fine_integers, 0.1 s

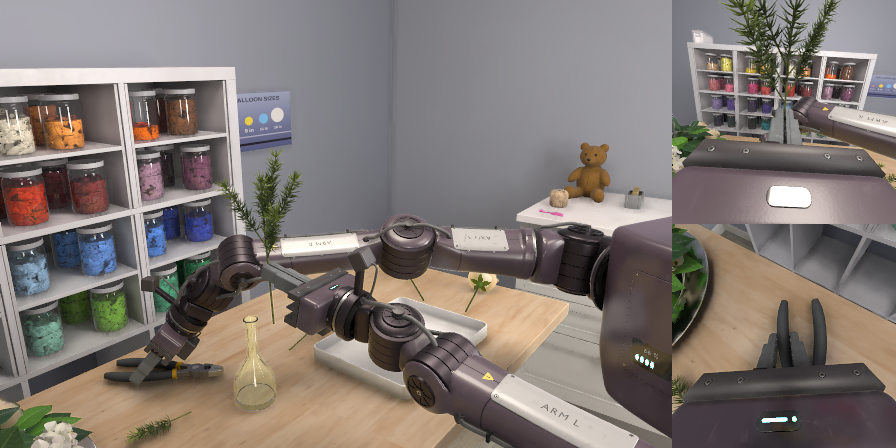R 789 -524 19, 62 -23 -75, -41 -91 -6, 18. L 601 -306 253, 49 -85 20, -87 -50 -1, 2. Camera 812 386 532, -39 -88 -28, -91 42 -2
78929,-52429,1862,27840,-6342,10637,1791,60140,-30645,25302,13859,-8162,17187,158

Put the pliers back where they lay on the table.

78934,-52347,1814,27951,-6265,10644,1626,60137,-30683,25293,13858,-8164,17187,0
